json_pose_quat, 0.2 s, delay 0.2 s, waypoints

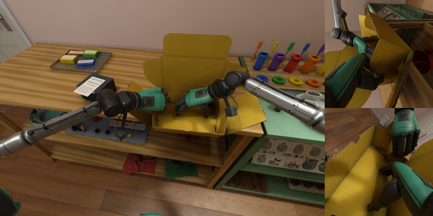R 511 -29 875, 13 2 -99, -2 100 2, 96, tips 13 -10 123, 21 102 125, 4 100 124, -12 101 121, -28 100 104. L 516 101 922, 78 -4 -62, -3 100 -9, 0, tips 16 -40 124, 20 -52 126, 4 -53 125, -13 -47 121, -27 -49 109. Base. Head 10 43. Camera 113 14 1336, 66 13 -74, 17 -98 -1
{"right": {"position": [0.511, -0.029, 0.875], "rotation": [0.067, -0.010, 0.998, 0.010], "gripper": 0.096, "thumb": [0.013, -0.010, 0.123], "index": [0.021, 0.102, 0.125], "middle": [0.004, 0.100, 0.124], "ring": [-0.012, 0.101, 0.121], "little": [-0.028, 0.100, 0.104]}, "left": {"position": [0.516, 0.101, 0.922], "rotation": [0.435, -0.033, 0.899, -0.036], "gripper": 0.000, "thumb": [0.016, -0.040, 0.124], "index": [0.020, -0.052, 0.126], "middle": [0.004, -0.053, 0.125], "ring": [-0.013, -0.047, 0.121], "little": [-0.027, -0.049, 0.109]}, "base": [0.000, 0.000, 0.000], "head": [0.176, 0.750]}

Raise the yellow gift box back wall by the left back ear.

{"right": {"position": [0.512, -0.030, 0.874], "rotation": [0.063, 0.025, 0.998, 0.007], "gripper": 0.091, "thumb": [0.015, -0.004, 0.125], "index": [0.021, 0.100, 0.126], "middle": [0.004, 0.100, 0.125], "little": [-0.027, 0.100, 0.105]}, "left": {"position": [0.516, 0.102, 0.908], "rotation": [0.416, -0.036, 0.908, -0.032], "thumb": [0.019, -0.069, 0.108], "index": [0.019, -0.032, 0.116], "middle": [0.004, -0.045, 0.121], "ring": [-0.012, -0.047, 0.122]}, "base": [-0.001, 0.000, 0.000], "head": [0.176, 0.748]}
